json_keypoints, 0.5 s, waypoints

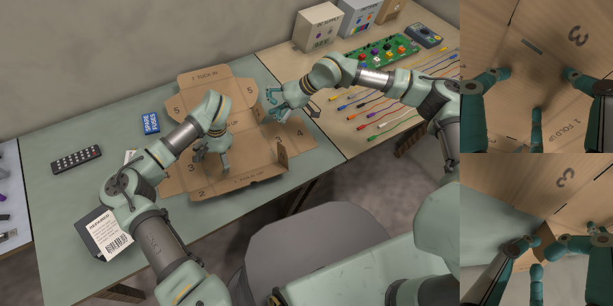R 602 -128 63, 28 48 -83, -17 88 45, 10, tips 0 -1 147, 17 10 109, -16 10 108. L 518 93 17, 0 -1 -100, 42 91 -1, 89, tips 0 53 146, 45 -26 146, -47 -26 147. Base. Camera 94 215 763, 49 -19 -85, -35 -94 1
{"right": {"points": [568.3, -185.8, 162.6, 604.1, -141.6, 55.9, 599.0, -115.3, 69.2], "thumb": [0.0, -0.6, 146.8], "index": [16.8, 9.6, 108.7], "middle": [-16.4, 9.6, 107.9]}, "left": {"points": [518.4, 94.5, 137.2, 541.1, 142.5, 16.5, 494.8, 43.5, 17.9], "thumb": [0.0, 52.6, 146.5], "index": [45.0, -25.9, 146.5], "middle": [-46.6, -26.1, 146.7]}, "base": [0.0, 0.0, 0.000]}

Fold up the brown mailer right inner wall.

{"right": {"points": [543.9, -281.9, 149.0, 554.2, -238.2, 36.7, 552.3, -211.9, 50.7], "thumb": [0.0, -0.6, 146.7], "index": [16.9, 9.7, 108.6], "middle": [-16.5, 9.7, 107.8]}, "left": {"points": [518.5, 95.0, 127.0, 538.6, 137.7, 7.1, 498.9, 52.1, 7.0], "thumb": [0.0, 52.8, 146.9], "index": [39.5, -23.5, 147.4], "middle": [-45.2, -24.1, 147.6]}, "base": [-0.1, -0.1, 0.000]}
